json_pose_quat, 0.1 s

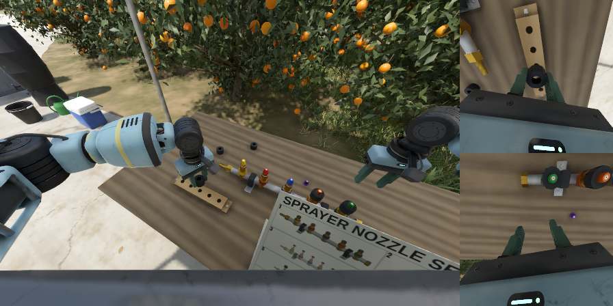R 419 -432 166, 0 0 -100, 28 96 0, 51. L 462 109 107, 0 0 -100, -61 79 1, 34. Base. Camera 153 0 568, 69 0 -72, 0 -100 0
{"right": {"position": [0.419, -0.432, 0.166], "rotation": [0.000, 0.143, 0.990, 0.001], "gripper": 0.051}, "left": {"position": [0.462, 0.109, 0.107], "rotation": [0.001, 0.324, -0.946, -0.003], "gripper": 0.034}, "base": [0.000, 0.000, 0.000]}

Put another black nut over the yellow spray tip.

{"left": {"position": [0.482, 0.064, 0.132], "rotation": [-0.002, 0.431, -0.903, 0.001], "gripper": 0.024}}
